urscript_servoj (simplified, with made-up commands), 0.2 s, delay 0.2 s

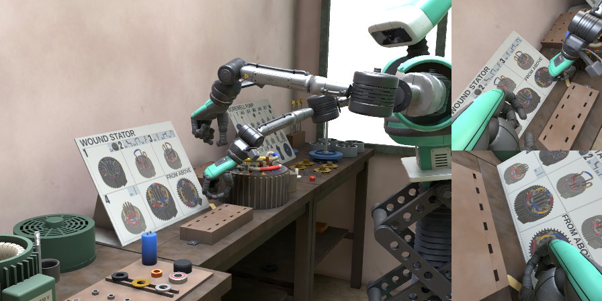R joints 82 -5 -92 50 48 -53 42, 626 126 791, 5 -11 -99, 90 43 0, 0, tips 17 40 106, 19 51 107, 6 43 71, -10 40 63, -21 39 57. L joints 105 66 -89 82 107 -65 -27, 584 338 994, -3 3 -100, -75 66 4, 12, tips 17 -27 106, 18 -64 107, 6 -43 74, -10 -40 66, -21 -39 59. Torso joints 221. Base. Camera 260 1711 1250, 21 -96 -18, -98 -21 1
right: servoj([1.4345, -0.0939, -1.6064, 0.8759, 0.8301, -0.9254, 0.7335])
right: rq_move(255)
right: set_thumb([0.017, 0.040, 0.106])
right: set_index([0.019, 0.051, 0.107])
right: set_middle([0.006, 0.043, 0.071])
right: set_ring([-0.010, 0.040, 0.063])
right: set_little([-0.021, 0.039, 0.057])
left: servoj([1.8310, 1.1453, -1.5565, 1.4289, 1.8599, -1.1416, -0.4762])
left: rq_move(224)
left: set_thumb([0.017, -0.027, 0.106])
left: set_index([0.018, -0.064, 0.107])
left: set_middle([0.006, -0.043, 0.074])
left: set_ring([-0.010, -0.040, 0.066])
left: set_little([-0.021, -0.039, 0.059])
set_torso([0.221])
set_base([0.000, 0.000, 0.0000])

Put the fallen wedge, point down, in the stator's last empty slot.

right: servoj([1.4109, -0.1129, -1.6084, 0.8375, 0.8144, -0.9186, 0.7619])
right: rq_move(226)
right: set_thumb([0.018, 0.028, 0.106])
right: set_index([0.017, 0.066, 0.108])
right: set_middle([0.006, 0.043, 0.074])
right: set_ring([-0.010, 0.040, 0.066])
right: set_little([-0.021, 0.039, 0.060])
left: rq_move(238)
left: set_thumb([0.017, -0.032, 0.105])
left: set_index([0.018, -0.061, 0.106])
left: set_middle([0.006, -0.043, 0.072])
left: set_ring([-0.010, -0.040, 0.064])
left: set_little([-0.021, -0.039, 0.057])
